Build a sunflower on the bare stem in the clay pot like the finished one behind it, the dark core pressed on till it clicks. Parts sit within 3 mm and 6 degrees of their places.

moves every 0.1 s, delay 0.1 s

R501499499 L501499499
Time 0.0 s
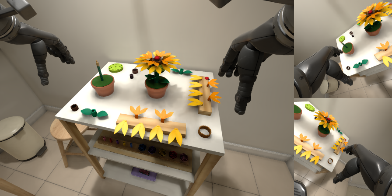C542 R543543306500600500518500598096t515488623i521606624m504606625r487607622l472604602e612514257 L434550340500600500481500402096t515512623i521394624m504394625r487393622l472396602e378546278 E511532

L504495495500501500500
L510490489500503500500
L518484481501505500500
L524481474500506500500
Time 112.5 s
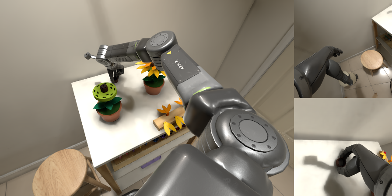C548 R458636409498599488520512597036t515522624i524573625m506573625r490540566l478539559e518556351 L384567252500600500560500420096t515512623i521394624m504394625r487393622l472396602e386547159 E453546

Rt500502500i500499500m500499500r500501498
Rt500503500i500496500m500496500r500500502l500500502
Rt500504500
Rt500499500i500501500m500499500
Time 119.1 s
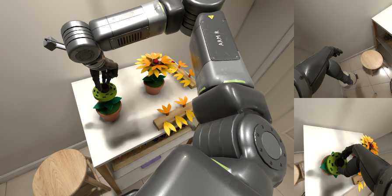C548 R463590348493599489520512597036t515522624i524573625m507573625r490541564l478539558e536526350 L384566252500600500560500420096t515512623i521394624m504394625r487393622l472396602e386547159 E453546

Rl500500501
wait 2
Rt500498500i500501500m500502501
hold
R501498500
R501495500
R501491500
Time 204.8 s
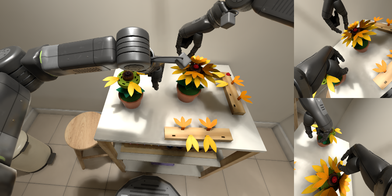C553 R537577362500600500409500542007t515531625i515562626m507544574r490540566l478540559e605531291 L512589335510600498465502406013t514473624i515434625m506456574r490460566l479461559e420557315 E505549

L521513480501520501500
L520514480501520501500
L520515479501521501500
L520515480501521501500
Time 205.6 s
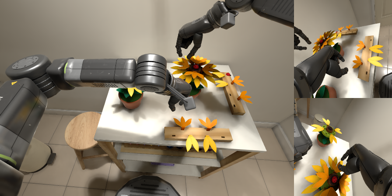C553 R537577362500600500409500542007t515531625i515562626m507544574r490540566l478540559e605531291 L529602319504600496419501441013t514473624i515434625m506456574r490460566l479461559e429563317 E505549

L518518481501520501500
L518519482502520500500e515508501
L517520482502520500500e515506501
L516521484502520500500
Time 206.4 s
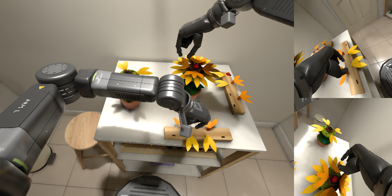C553 R537577362500600500409499542007t515531625i515562626m507544574r490540566l478540559e605531291 L543618306500600499400500493013t514473624i515434625m506456574r490460566l479461559e441569317 E505549

L501510497501507500500
L500504499500504499500
L499501499
L499499499500500500500
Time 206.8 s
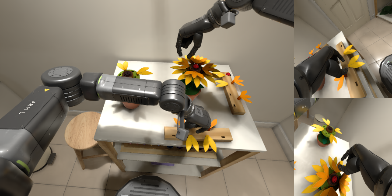C553 R537577362500600500409499542007t515531625i515562626m507544574r490540566l478540559e605531291 L545622305500600500400500504013t514473624i515434625m506456574r490460566l479461559e443572317 E505549

hold
hold
hold
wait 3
L498506499
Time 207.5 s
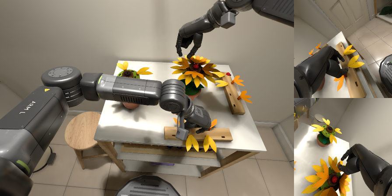C553 R537577362500600500409499542007t515531625i515562626m507544574r490540566l478540559e605531291 L545622305500600500400500504013t514473624i515434625m506456574r490460566l479461559e443572317 E505549

L498513499500501500500
L498516499
L499512499
L499507499
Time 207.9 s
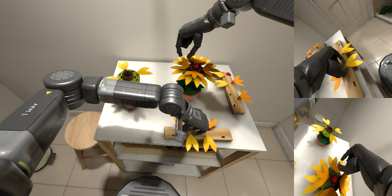C553 R537577362500600500409499542007t515531625i515562626m507544574r490540566l478540559e605531291 L544627305500600500400500505013t514473624i515434625m506456574r490460566l479461559e443574316 E505549

L499502499
hold
Lt500497500i500501500
L499499499t501494500i501506501
Li501509501
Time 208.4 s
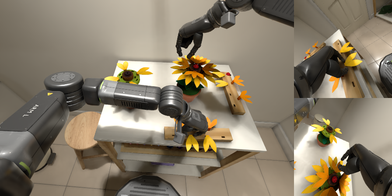C553 R537577362500600500409499542007t515531625i515562626m507544574r490540566l478540559e605531291 L544629305500600500400500505011t515471624i515435625m506456574r490460566l479461559e443575316 E505549

Lt500495500i500505500
Lt500496500i500504499
Lt500500499i500503499
Li500504499m500500499
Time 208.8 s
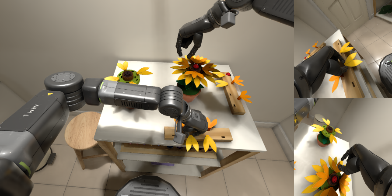C553 R537577362500600500409499542007t515531625i515562626m507544574r490540566l478540559e605531291 L544629305500600500400500505003t515466625i516441626m506456574r490460566l479461559e443575316 E505549

Lr500500499l500500499
Lt500499500i500502500m500500498
hold
Lr500499499
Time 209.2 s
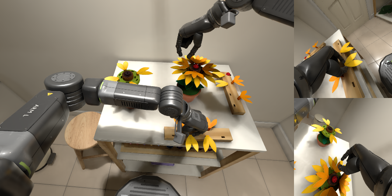C553 R537577362500600500409499542007t515531625i515562626m507544574r490540566l478540559e605531291 L544629305500600500400500505004t515468624i516442626m506456573r490460565l479461558e443575316 E505549

hold
hold
L499499501496500500500
L499498502492500500500
L499494502493500500500
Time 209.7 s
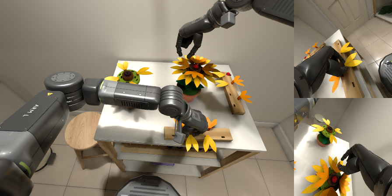C553 R537577362500600500409499542007t515531625i515562626m507544574r490540566l478540559e605531291 L544629305500600498400500505003t515467624i516442626m506456572r490459564l479461558e443575316 E505549

L499490500
L499486499t500498500i500502499
L498482500500499500500
L494476504500494500500
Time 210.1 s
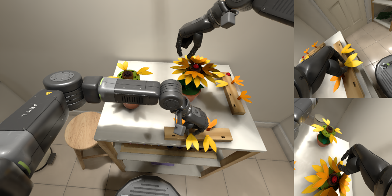C553 R537577362500600500409499542007t515531625i515562626m507544574r490540566l478540559e605531291 L544626305500600492400500505003t515467624i516443626m506456572r490459564l479461558e442574316 E505549

L488471509499489500500e486482504
L480467515499484500500
L473464520499481500500
L469464522499480499500
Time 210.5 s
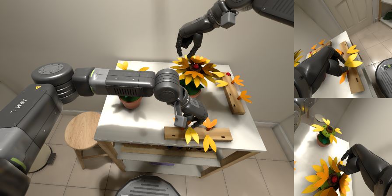C553 R537577362499600500409499542007t515531625i515562626m507544574r490540566l478540559e605531291 L540615309501600491400500491003t515467625i516443625m506456572r490459564l479461558e437568317 E505549

L469466523499480499500
L468467524499480500500
L468469524499481500500
L467470525500481499500
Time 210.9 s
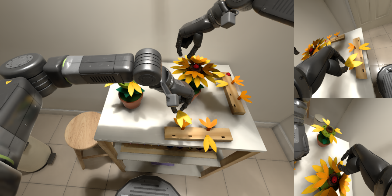C553 R537577362500600500409499542007t515531625i515562626m507544574r490540566l478540559e605531291 L528601319505599490407501463003t515467624i516443625m506456572r490459564l479461558e425561316 E505549

L466471526500480499500
L465472526499480500500e474481491
L465474526499480500500
L464477527500480500500
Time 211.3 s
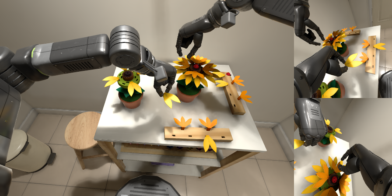C553 R537577362500600500409499542007t515531625i515562626m507544574r490540566l478540559e605531291 L515589329508599491421501439003t515467624i516443625m506456572r490459564l479461558e413554313 E505549

L464480528500480499500
L464485528500481499500
L466491526500483499500
L472501521500486500500
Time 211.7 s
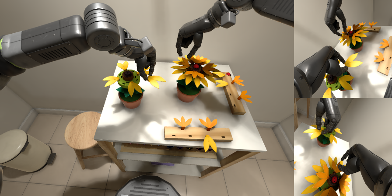C553 R537577362500600500409499542007t515531625i515562626m507544574r490540566l478540559e605531291 L500581341512599494441502419003t515467624i516443625m506456572r490459564l479461558e404550308 E505549

L479508516500488500500
L488513509500491500500
L494514504500493500500
L497512501500495500500e499503499
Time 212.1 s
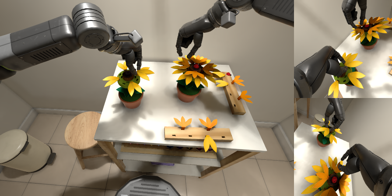C553 R537577362500600500409500542007t515531625i515562626m507544574r490540566l478540559e605531291 L491584348513599496456502410003t515467624i516443625m506456572r490459564l479461558e399551305 E505549

L499510500500496500500e498501499
L500505499
hold
hold
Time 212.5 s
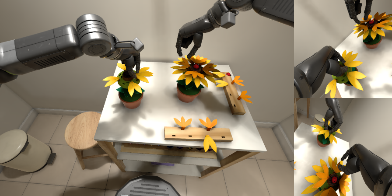C553 R537577362500600500409500542007t515531625i515562626m507544574r490540566l478540559e605531291 L491588349514599496461502408003t515467624i516443625m506456572r490459564l479461558e399552305 E505549

hold
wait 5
L500501500494498501500
L499503501489497501500
L500503501491498501500
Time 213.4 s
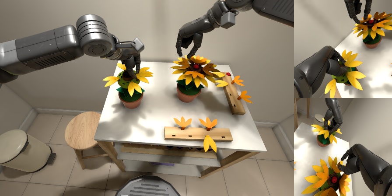C553 R537577362500600500409500542007t515531625i515562626m507544574r490540566l478540559e605531291 L491589349513599494462499408003t515467624i516443625m506456572r490459564l479461558e400552305 E505549

L500503500
L500503499499500500500
L499502499
L499502499
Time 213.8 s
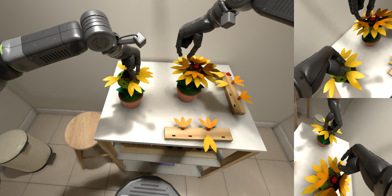C553 R537577362500600500409500542007t515531625i515562626m507544574r490540566l478540559e605531291 L491591349513598486463491407003t515467624i516443625m506456572r490459564l479461558e401552306 E505549

L500502498
hold
L500500499i500501500
Lt500499500
